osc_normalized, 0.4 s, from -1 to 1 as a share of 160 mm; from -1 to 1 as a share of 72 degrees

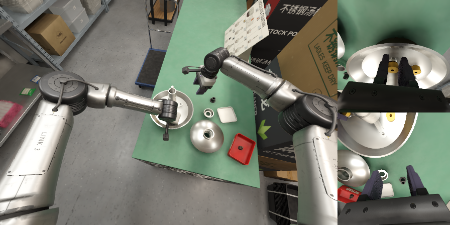R 621 -124 189, -4 19 -98, 98 20 0, 52. L 477 10 89, 18 -5 -98, 28 96 0, 22. Base. Camera 221 4 715, 43 3 -90, 6 -100 0

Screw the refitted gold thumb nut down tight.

[0.000, 0.000, 0.000, 0.000, 0.000, 0.000, -0.10, 0.021, 0.032, 0.000, -0.001, 0.001, -0.383, 1.00, 0.000, 0.000, 0.000]
